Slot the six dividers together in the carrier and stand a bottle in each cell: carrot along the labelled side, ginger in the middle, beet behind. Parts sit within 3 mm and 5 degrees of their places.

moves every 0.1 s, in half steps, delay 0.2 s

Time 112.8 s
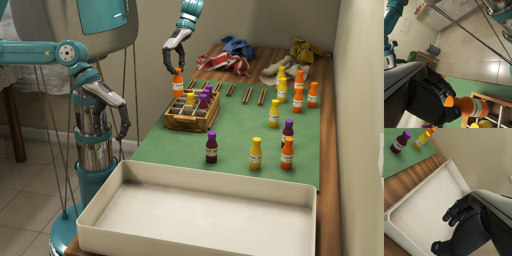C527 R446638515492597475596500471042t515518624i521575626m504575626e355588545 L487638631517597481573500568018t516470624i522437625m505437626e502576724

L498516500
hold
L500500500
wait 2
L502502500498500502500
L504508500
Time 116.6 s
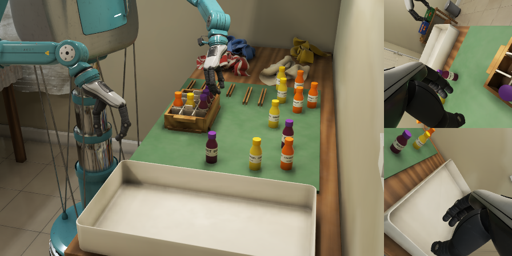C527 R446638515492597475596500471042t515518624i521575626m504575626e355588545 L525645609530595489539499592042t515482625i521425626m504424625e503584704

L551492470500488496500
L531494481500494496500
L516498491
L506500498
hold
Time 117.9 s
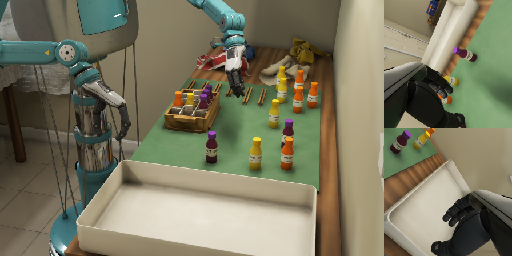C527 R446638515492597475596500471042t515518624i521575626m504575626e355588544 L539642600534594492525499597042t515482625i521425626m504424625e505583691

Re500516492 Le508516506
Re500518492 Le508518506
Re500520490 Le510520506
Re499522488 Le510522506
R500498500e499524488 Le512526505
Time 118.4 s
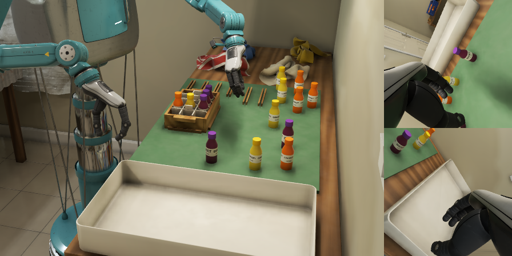C527 R446638515492597475596500471042t515518624i521575626m504575626e355592542 L539642600534594492525499597042t515482625i521425626m504424625e507587692

Re501524486 L500498500e512526505
Re501526486 Le512528505
Re501526486 Le514528503
Re503528486 Le514528503
Re503528486 Le514528503
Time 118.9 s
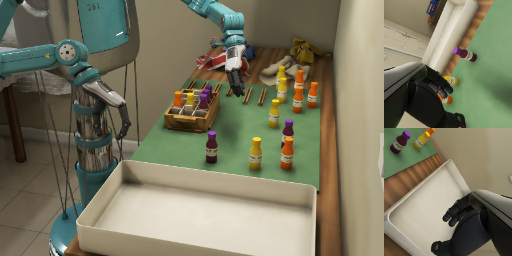C527 R446638515492597475596500471042t515518624i521575626m504575626e355598539 L540642600535593492525499597042t515482625i521425626m504424625e510594694

Re503526484 Le514528501
Re505526484 Le514528501
Re505528486 Le514528499
Re505528486 Le514528499
Re507526484 Le514528499
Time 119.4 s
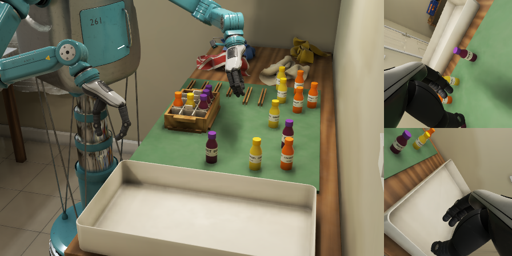C527 R446638515492597475596500471042t515518624i521575626m504575626e356605535 L539642600535593492525499597042t515482625i521425626m504424625e514602695

Re507528484 Le514528497
Re509528486 Le516528497
Re509528484 Le516528497
Re511528483 Le516528495
Re511528483 Le516528495
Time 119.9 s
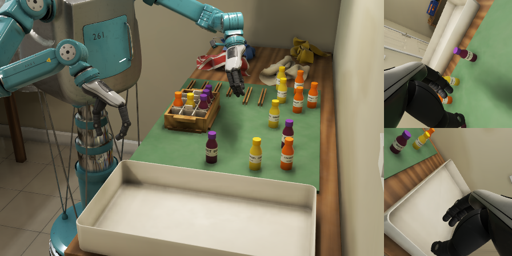C527 R446638515492597475596500471042t515518624i521575626m504575626e358613531 L539642600534594492525499597042t515482625i521425626m504424625e518609695

Re513528483 Le516528493
Re513528483 Le516528493
Re513528483 Le516528493
Re515528483 Le516528491
R500502500e515526485 L500502500e514524493
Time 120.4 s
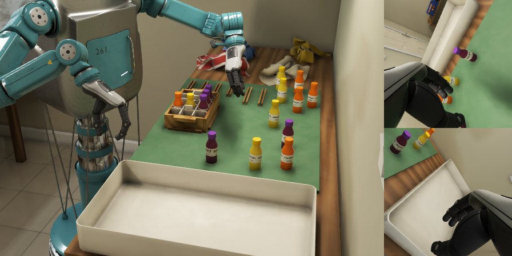C527 R446638515492597475596500471042t515518624i521575626m504575626e361621526 L539642600535594492525499597042t515482625i521425626m504424625e523618693

Re512520489 Le512518493
Re510516492 Le510514496
Re510514492 Le508514496
hold
Re506508496 L502502500e506508496
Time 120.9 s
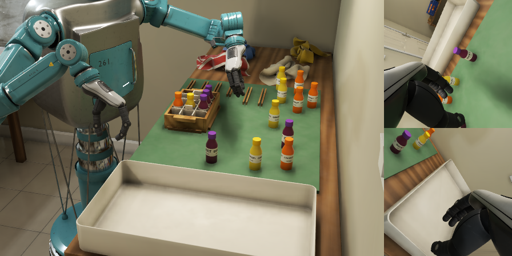C527 R446638515493597475596500471042t515518624i521575626m504575626e364626524 L539642600535594492525499597042t515482625i521425626m504424625e525622692

R500502500 L500502500e504508496
hold
hold
hold
hold
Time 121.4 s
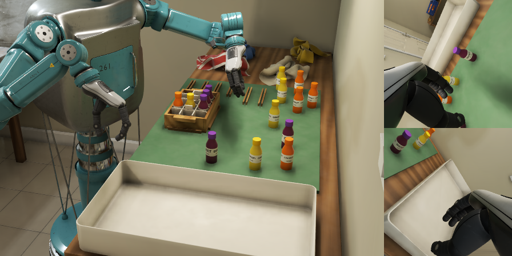C527 R446638515492597475596500471042t515518624i521575626m504575626e366628522 L540643600534594492525499597042t515482625i521425626m504424625e527624691

hold
L510504494
L521506487
L539510476498502496500
L557512466498502492500
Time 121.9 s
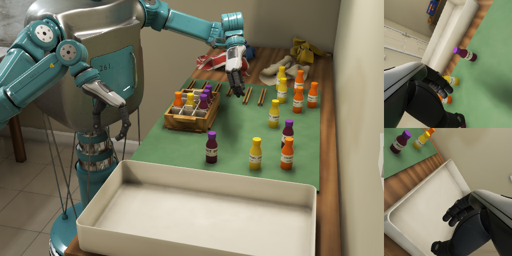C527 R446638515492597475596500471042t515518624i521575626m504575626e365628522 L540643599534594492525499597042t515482625i521425626m504424625e527624691

L576516457496502490500
L588520450495504488500
L592522448495504486500
L590520446495502486500
L580522452495502488500
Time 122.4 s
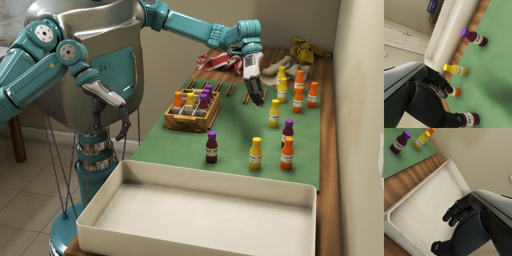C527 R446638515492597475596500471042t515518624i521575626m504575626e366628522 L557646590540591489528499596042t515482625i521425626m504424625e527624681

L564524461496502490500
L541524476
L520522489498500496500
L506514498
L502506500
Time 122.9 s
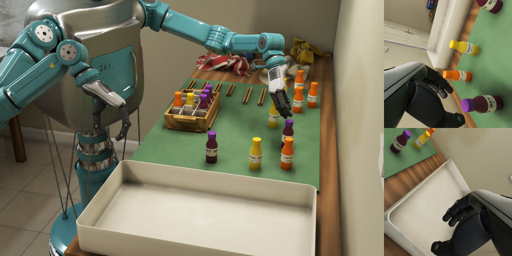C527 R446638515492597475596500471042t515518624i521575626m504575626e366628522 L576653579547587486530500596042t515482625i521425626m504424625e525622666

hold
hold
hold
L500516502t500493500i500506500m500505500
L500532502
L500538502i500506500m500505500
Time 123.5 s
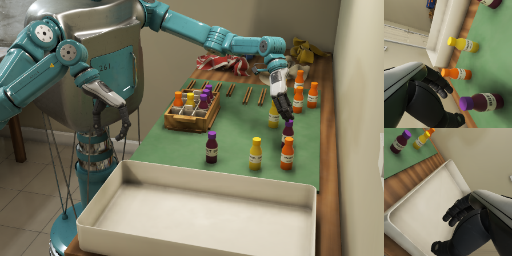C527 R446638515492597475596500471042t515518624i521575626m504575626e366628522 L576654578547587485529500596042t515482625i521425626m504424625e525622666

L500530500t500494500i500506500m500505500
L500520500t500495500i500506500m500505500
Lt500495500i500506500m500505500
Lt500495500i500507500m500505500
Lt500500499i500502500m500505500
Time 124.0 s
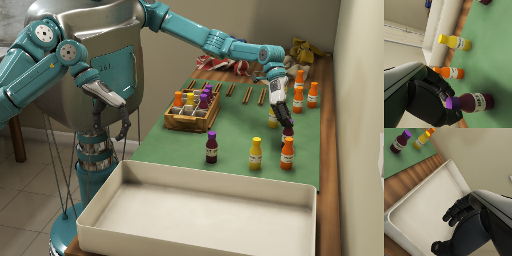C527 R446638515492597475596500471042t515518624i521575626m504575626e365628522 L576661579547587485529500596024t516472625i521434626m504432625e523626666

Lt500500499i500501499m500505500
Lt500495499i500505499m500501500
Lt500489498i500508498m500500499
L498498500t501485497i500510498m500501499
L498490502m500503498
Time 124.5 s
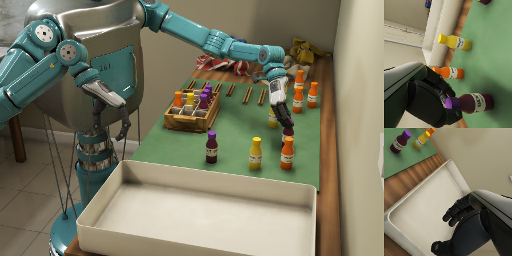C527 R446638515492597475596500471042t515518624i521575626m504575626e365628522 L576661579547587485529500596020t515472625i521437626m504437626e523626666

L496480506t501488497
L485468523500504498500i499510497
L468462545500508500500
L453464566500516500500t502487497i499511497m500504499
L445466580500522500500t502485496i499511496e510500598
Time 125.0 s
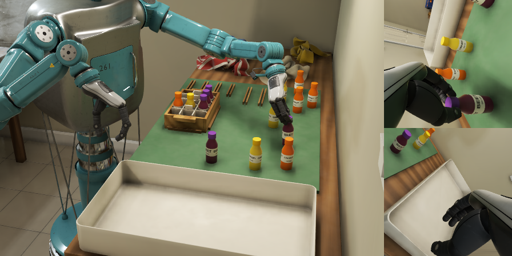C527 R446638515492597475596500471042t515518624i521575626m504575626e365628522 L575658581548586485530500595018t515471625i522437626m504437625e524626670

L440468587502524502500t502484495i499512496
L438468587502526502500m500504498
L438468587500528502500
L438466587500526502500
L440466589500526502500
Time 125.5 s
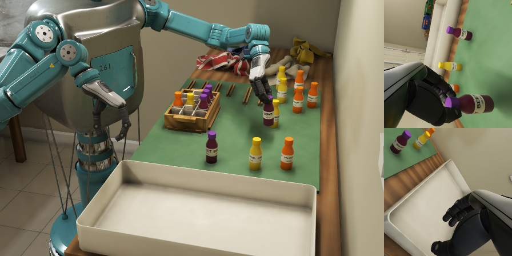C527 R446638515492597475596500471042t515518624i521575626m504575626e366628522 L560648600545586477547499588018t515471625i521438626m504437625e526626694

L440468587500528502500
L438468587502528502500
L438466587502526502500
L440466587500526502500
L440468587500528502500
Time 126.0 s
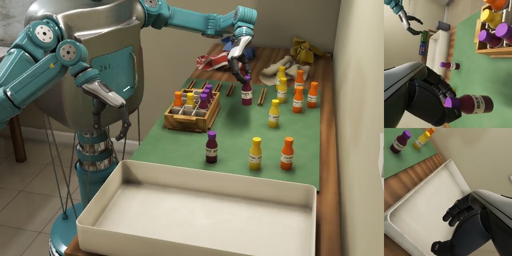C527 R446638515492597475596500471042t515518624i521575626m504575626e365628522 L542639625537586466568499573018t515471625i521438626m504437625e519618722

L440468587500528502500
L440468587500526502500
L442476585500524502500e423366575
L445486576500520502500e418372556
L459508560500514500500
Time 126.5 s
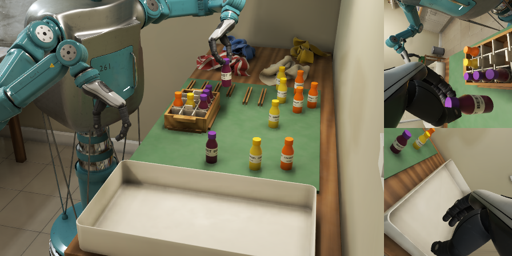C527 R446638515492597475596500471042t515518624i521575626m504575626e366628522 L528631645529586459582500557018t515471625i521438626m504437625e508601740

L472532541500508500500
L487552521500504502500
L496562506
L500552500
L500534502
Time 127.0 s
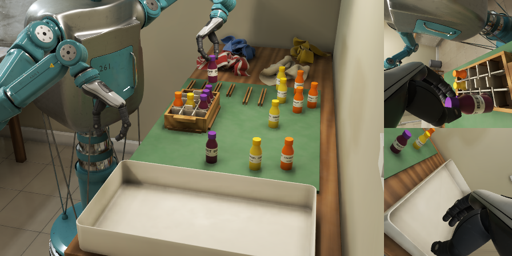C527 R446638515492597475596500471042t515518624i521575626m504575626e366628522 L517638659524586456588500547018t515471625i521438626m504437625e495582748

L500516502t503484496
hold
hold
hold
L502502498504500504500
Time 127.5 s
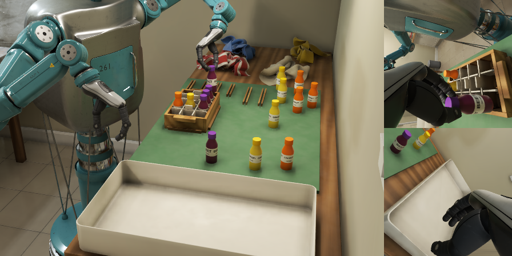C527 R446638515492597475596500471042t515518624i521575626m504575626e366628522 L518644659523587456588500547018t515471625i521438626m504437625e496583748

L502508498508500510500
L502520498
L500530500
L500542500
L500550500
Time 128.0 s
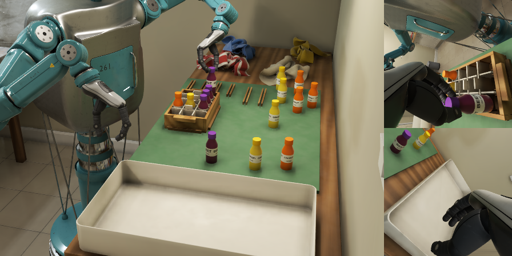C527 R446638515492597475596500471042t515518624i521575626m504575626e366628522 L518646659520589459588502547018t515471625i521438626m504437625e499586747

L500546500
L498534502
L500522500
L500514500
hold
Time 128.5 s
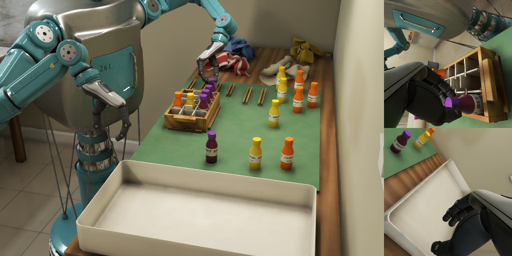C527 R446638515492597475596500471042t515518624i521575626m504575626e366628522 L518657659519589459588502547018t515471625i521438626m504437625e501590746

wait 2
Lt502488497i499509497m500503499
Lt501496499i500503499m500501500
Lt500501500i500499500m500499500
Lt500501500i500499500m500499500
Lt500502500i500498500m500498500
Lt500502500i500498500m500497500
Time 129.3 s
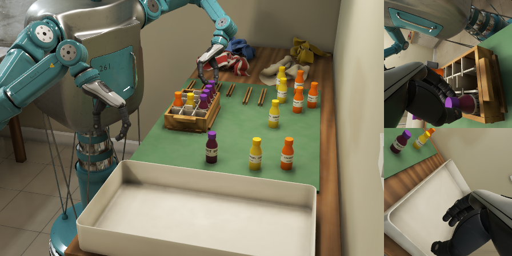C527 R446638515492597475596500471042t515518624i521575626m504575626e366628522 L518659659520589459588502547021t515472625i521436626m504436625e501591746

L500490500t500505500i500493500m500494500
L500478500t500509499i500489499m500489500
L506466496502498500500
L517462487502496502500m500495500
L539470468502494502500
L560484453504490504500
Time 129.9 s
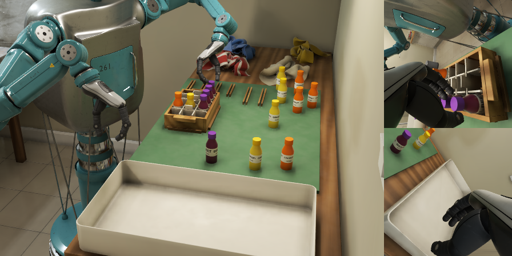C527 R446638515492597475596500471042t515518624i521575626m504575626e366628522 L518655659520589460588502548039t515480624i521426626m504426625e501589746

L577494441508484506500i500501500
L587498434508480506500
L589498430508480506500
L589498430510480504500
L589498430510480504500t500499500
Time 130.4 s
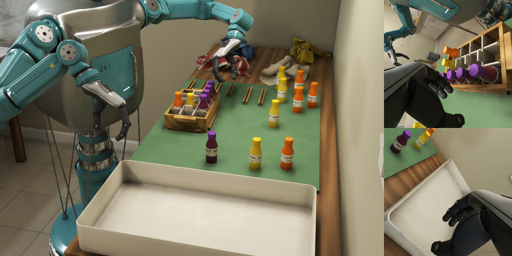C527 R446638515492597475596500471042t515518624i521575626m504575626e366628522 L534651646520592466582503557043t515482624i521425625m504425625e512610735

L589498430510478504500
L589500430510478504500
L587500432510480504500
L577504439506484504500
L564510451504490500500
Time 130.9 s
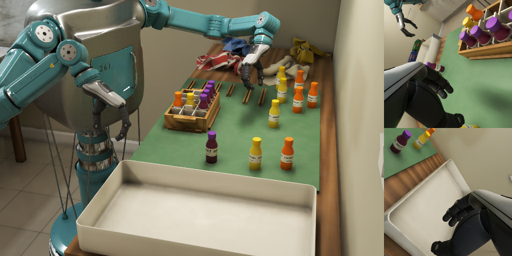C527 R446638515492597475596500471042t515518624i521575626m504575626e366628522 L558650629520596478570502571042t515482624i521425625m504425625e525621706

L543516470504494498500
L521518487
L508512496
hold
hold
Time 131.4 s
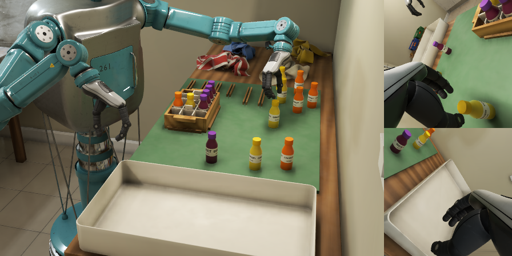C527 R446638515492597475596500471042t515518624i521575626m504575626e366628522 L572653618519597484564500577042t515482624i521425625m504425625e529618687

hold
L500516502t500498500i500503500m500503500
L500532502498498498500t500496500i500505500m500505500e497512512
L502536502t500496500i500505500m500505500e496512510
L502530502498500500500t500496500i500505500m500505500
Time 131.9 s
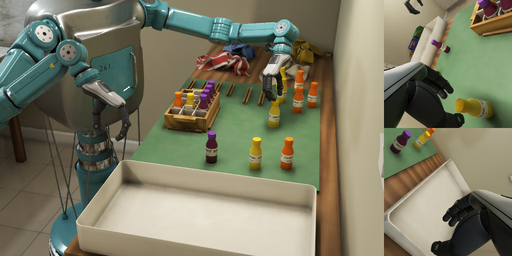C527 R446638515492597475596500471042t515518624i521575626m504575626e366628522 L572656618520597484564500577039t515481624i521427625m504426625e528619687

L500520500t500497500i500505500m500505500
Lt500497500i500505500m500505500
Lt500497500i500505500m500505500
Lt500496500i500505500m500505500
Lt500496500i500505500m500505500
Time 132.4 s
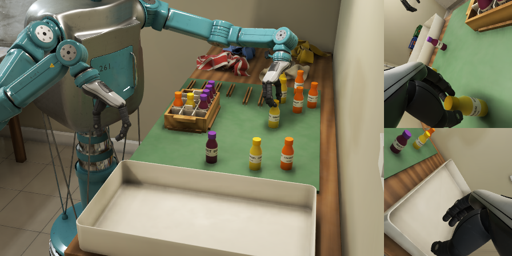C527 R446638515492597475596500471042t515518624i521575626m504575626e366628522 L572661618520597483564500577025t515475624i521435625m504435625e528622688

Lt500496500i500505500m500505500
Lt500501500i499500500m500505500
L500498500t500497499i500503499m500501499
L500490500t501491498i500506498m500501499
L496476500t501486497i500508498m501502499
